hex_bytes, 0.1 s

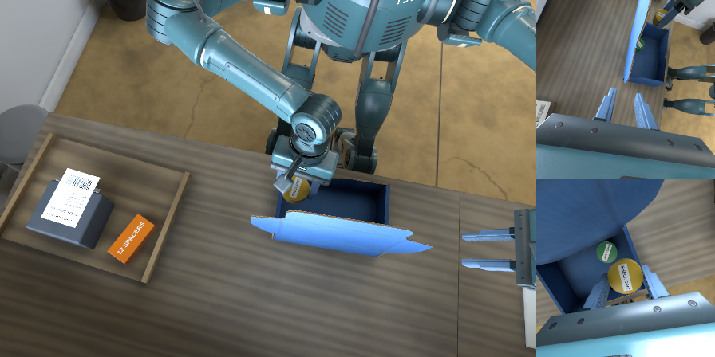R 72 700 249, -6 98 -19, -95 0 32, 55. L 351 605 107, -55 82 13, 18 -4 98, 32. Base. Camera 828, 2 93 36, 100 -2 0

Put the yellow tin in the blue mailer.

8166D18088107F07AA936800800800800800800B4C800800800
